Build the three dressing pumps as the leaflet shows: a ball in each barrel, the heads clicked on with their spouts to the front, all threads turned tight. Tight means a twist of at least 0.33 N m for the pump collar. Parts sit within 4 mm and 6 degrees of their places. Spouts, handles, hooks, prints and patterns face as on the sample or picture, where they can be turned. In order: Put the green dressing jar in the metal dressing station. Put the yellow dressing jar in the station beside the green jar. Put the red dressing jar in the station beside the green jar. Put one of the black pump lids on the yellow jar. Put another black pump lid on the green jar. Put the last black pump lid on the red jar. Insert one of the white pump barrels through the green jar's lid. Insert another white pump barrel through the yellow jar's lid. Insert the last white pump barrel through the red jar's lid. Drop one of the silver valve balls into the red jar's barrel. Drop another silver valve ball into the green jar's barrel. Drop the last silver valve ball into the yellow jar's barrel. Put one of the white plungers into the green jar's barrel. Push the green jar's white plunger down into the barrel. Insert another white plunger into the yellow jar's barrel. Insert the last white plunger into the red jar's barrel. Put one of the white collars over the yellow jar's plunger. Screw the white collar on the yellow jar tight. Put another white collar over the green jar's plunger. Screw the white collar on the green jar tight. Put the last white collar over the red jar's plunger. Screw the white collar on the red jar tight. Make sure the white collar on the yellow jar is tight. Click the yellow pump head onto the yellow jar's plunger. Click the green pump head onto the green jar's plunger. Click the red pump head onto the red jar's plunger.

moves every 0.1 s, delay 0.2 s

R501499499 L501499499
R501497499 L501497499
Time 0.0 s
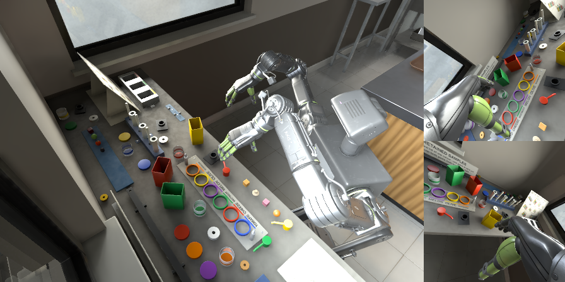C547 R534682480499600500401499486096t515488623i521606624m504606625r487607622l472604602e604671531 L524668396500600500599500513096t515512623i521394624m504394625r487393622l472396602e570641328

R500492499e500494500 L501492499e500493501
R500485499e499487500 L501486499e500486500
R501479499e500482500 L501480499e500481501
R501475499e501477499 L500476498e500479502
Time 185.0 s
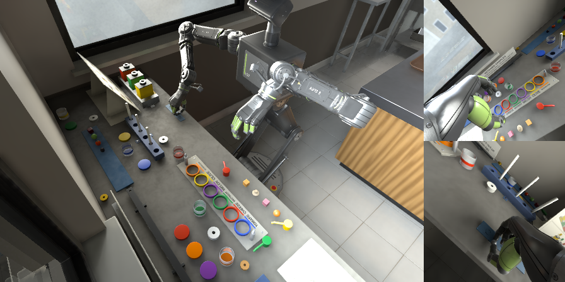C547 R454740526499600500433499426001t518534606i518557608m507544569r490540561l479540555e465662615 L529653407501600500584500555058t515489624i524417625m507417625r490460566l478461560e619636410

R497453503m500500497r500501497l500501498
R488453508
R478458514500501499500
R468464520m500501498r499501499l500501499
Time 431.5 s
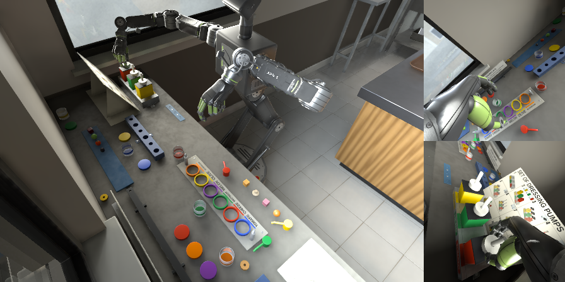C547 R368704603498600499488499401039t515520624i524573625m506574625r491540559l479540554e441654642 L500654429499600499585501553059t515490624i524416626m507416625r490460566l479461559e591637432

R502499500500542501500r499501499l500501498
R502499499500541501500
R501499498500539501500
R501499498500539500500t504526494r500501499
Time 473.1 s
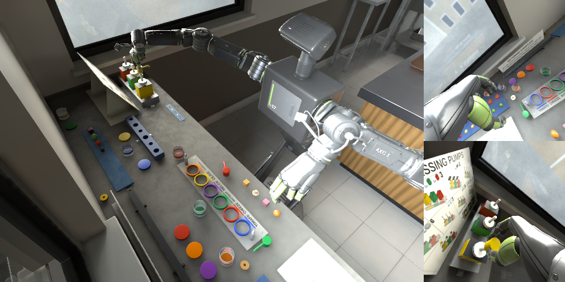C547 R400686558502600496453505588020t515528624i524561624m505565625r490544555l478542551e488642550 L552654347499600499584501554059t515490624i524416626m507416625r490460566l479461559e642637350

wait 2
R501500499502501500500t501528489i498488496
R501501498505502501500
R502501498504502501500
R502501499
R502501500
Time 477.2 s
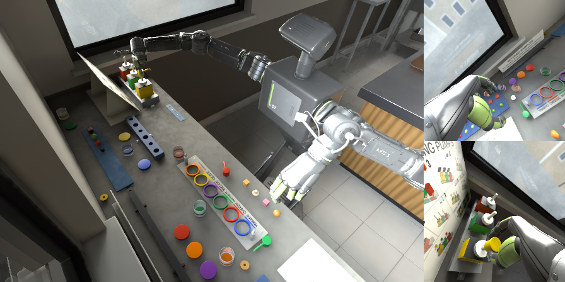C547 R401692558502600501463500593033t512522624i525568625m508574625r490543556l478542552e486645548 L552654347499600499584501554059t515490624i524416626m507416625r490460566l479461559e642637350

Rt501501500
Rr500500502l500500502
R501496499
R501488499r500500502
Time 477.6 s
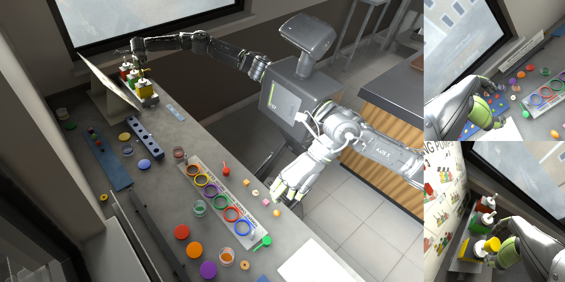C547 R401692558502600501463500593047t515515624i524578625m507578625r490541562l478540556e486645548 L552654347499600499584501554059t515490624i524416626m507416625r490460566l479461559e642637350

R503478498r500500502l501500502
R509472488499495500500r500500502e508486507
R515471476499489500500
R522481465500484500500r500499501
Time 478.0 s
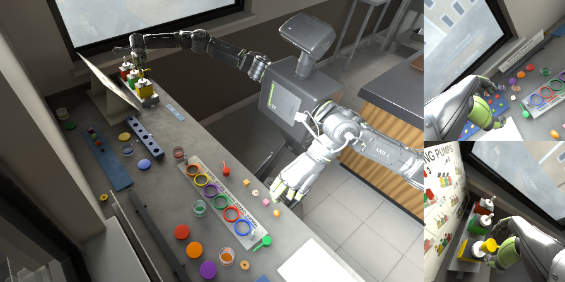C547 R402686557502600500462500593047t515516624i524577625m507578625r490541564l478540559e486643548 L552654347499600499584501554059t515490624i524416626m507416625r490460566l479461559e642637350

R526494457500480500500r500499501
R527500454499479500500
R527502453499479499500
R527504453499479499500e506502509
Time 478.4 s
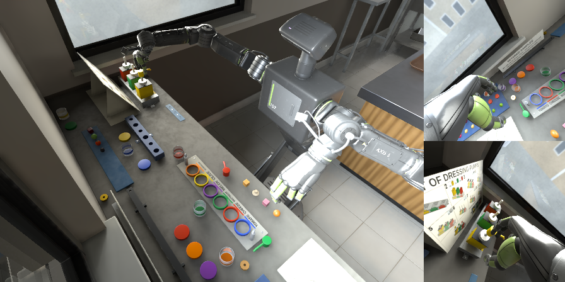C547 R411680541501600501439500579047t515516624i524577625m507578625r490540566l479540559e492641557 L552654347499600499584501554059t515490624i524416626m507416625r490460566l479461559e642637350

R527504453499478499500e504499505
R527505454499478499500
R527506454499479499500
R527507454499479499500
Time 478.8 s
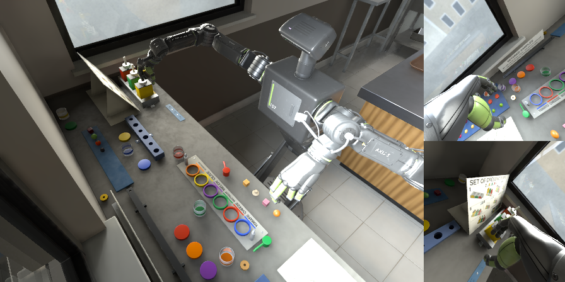C547 R422681520501600501417501556047t515516624i524577625m507578625r490540566l479540559e495642561 L552654347499600499584501554059t515490624i524416626m507416625r490460566l479461559e642637350

R527506454499479499500
R527506455499479499500e496495493
R526505454499479500500e495492490
R526505454499479500500e494493489
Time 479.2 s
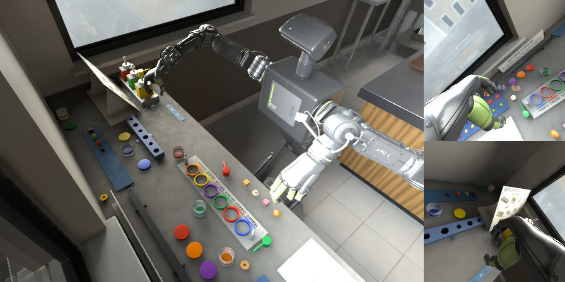C547 R433684500502600500404502527047t515516624i524577625m507578625r490540566l479540559e494642560 L552654347499600499584501554059t515490624i524416626m507416625r490460566l479461559e642637350

R527506455499479499500e493494487
R526506456499479499500e492493484
R525506458500480500500
R520504466499484500500
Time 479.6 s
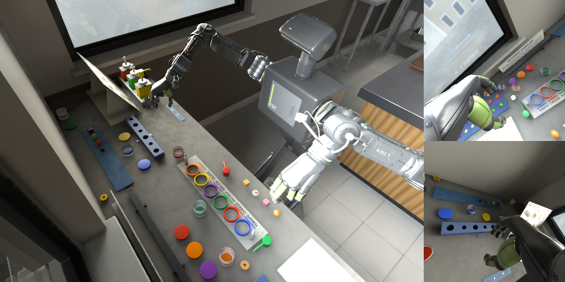C547 R445687479502600500400502495047t515516624i524577625m507578625r490540566l479540559e492639555 L552654347499600499584501554059t515490624i524416626m507416625r490460566l479461559e642637350

R514503477499489500500
R507500489499495500500
hold
hold
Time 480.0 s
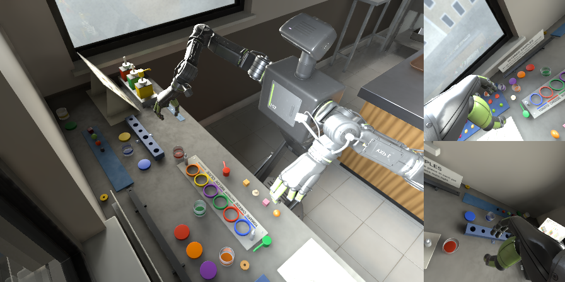C547 R452689465501600501404501474047t515516624i524577625m507578625r490540566l479540559e488637549 L552654346499600499584501554059t515490624i524416626m507416625r490460566l479461559e642637350

hold
hold
hold
R500500502
hold
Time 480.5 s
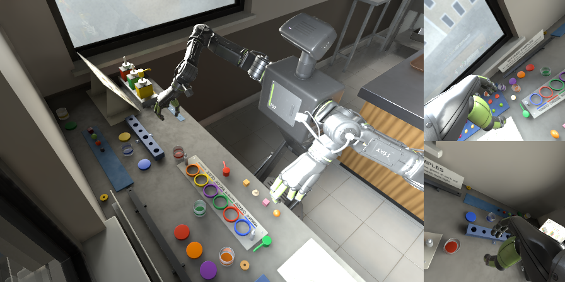C547 R452689465501600500404501473047t515516624i524577625m507578625r490540566l479540559e488637548 L552654347499600499584501554059t515490624i524416626m507416625r490460566l479461559e642637350

R500500502
hold
hold
hold
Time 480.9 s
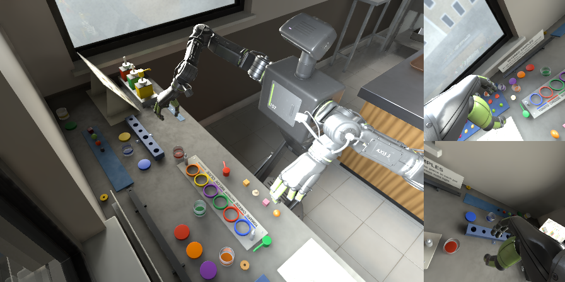C547 R452689466501600500404501474047t515516624i524577625m507578625r490540566l479540559e488637548 L552654347499600499584501554059t515490624i524416626m507416625r490460566l479461559e642637350

B500500504
B500500515
B500500531
B500500546
B501499557
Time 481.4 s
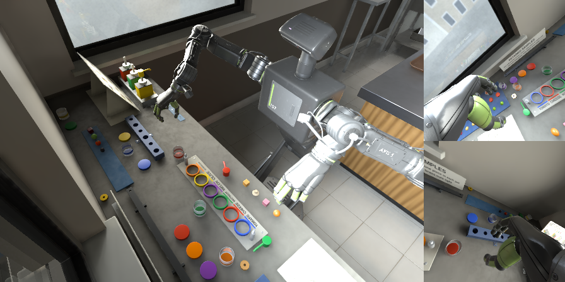C547 R452689461502600500404502471047t515516624i524577625m507578625r490540566l479540559e487637547 L556654346499600499582501557059t515490624i524416626m507416625r490460566l479461559e645637351

B501499565
B501500568
B500500568
B500499563
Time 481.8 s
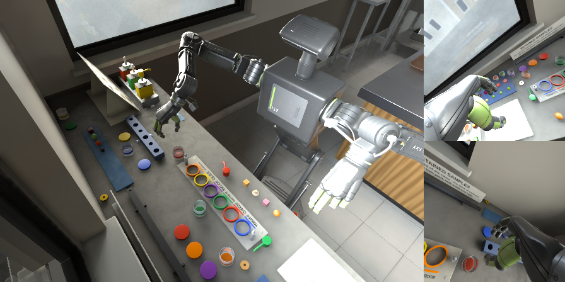C547 R456689436501600500411502454047t515516624i524577625m507578625r490540566l479540559e476637528 L579654341500600499571501570059t515490624i524416626m507416625r490460566l479461559e664637361

B500499554
B501500541
B501500526
B500500511
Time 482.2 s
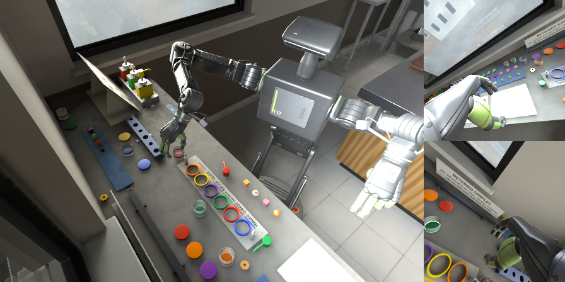C547 R465689412501600501421501439047t515516624i524577625m507578625r490540566l479540559e467637504 L604654340500600499557501582059t515490624i524416626m507416625r490460566l479461559e684637377

hold
hold
hold
hold
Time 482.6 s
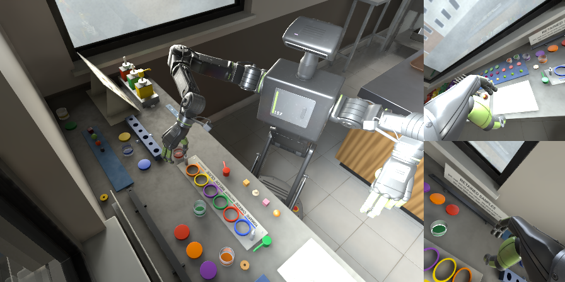C547 R467689407501600501423502436047t515516624i524577625m507578625r490540566l479540559e466637498 L608654340500600499554501584059t515490624i524416626m507416625r490460566l479461559e688637381

hold
R508501495500496500500
R517503489500492500500
R527505481500487500500
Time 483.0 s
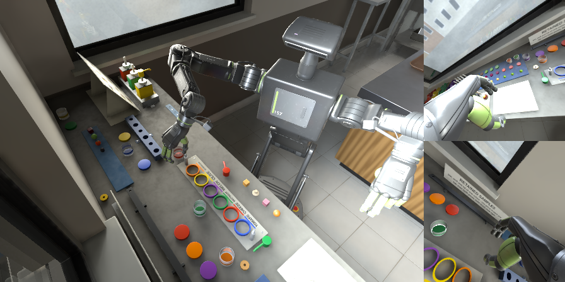C547 R467689407501600501423501436047t515516624i524577625m507578625r490540566l479540559e466637498 L608654340500600499554501584059t515490624i524416626m507416625r490460566l479461559e688637381

R535507475499483500500
R539508472499481499500e503496472
R540509472500480499500e505495469
R540508472500480500500e506498467
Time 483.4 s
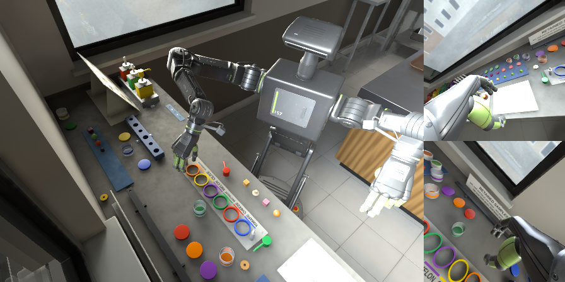C547 R480693398501600501439501421047t515516624i524577625m507578625r490540566l479540559e466637490 L608654340500600499554501584059t515490624i524416626m507416625r490460566l479461559e688637381

R540508471499480499500e507501467
R540508471499480499500e508502467
R539509472499480499500e510503466
R539509472499480499500
